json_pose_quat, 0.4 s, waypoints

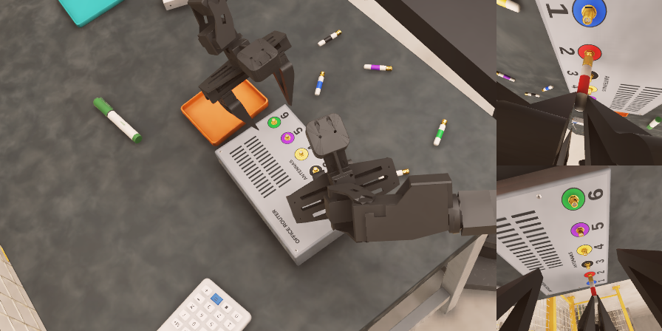R 520 -143 113, -5 53 -85, -100 -7 1, 66. L 510 -5 100, -18 -68 -71, 97 -25 0, 7. Camera 708 358 916, -11 -48 -87, -83 53 -18
{"right": {"position": [0.520, -0.143, 0.113], "rotation": [0.183, -0.701, 0.658, 0.204], "gripper": 0.066}, "left": {"position": [0.510, -0.005, 0.100], "rotation": [0.233, 0.732, 0.565, -0.302], "gripper": 0.007}}

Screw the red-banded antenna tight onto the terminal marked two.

{"right": {"gripper": 0.065}, "left": {"position": [0.511, -0.004, 0.097], "rotation": [0.233, 0.727, 0.572, -0.301], "gripper": 0.025}}
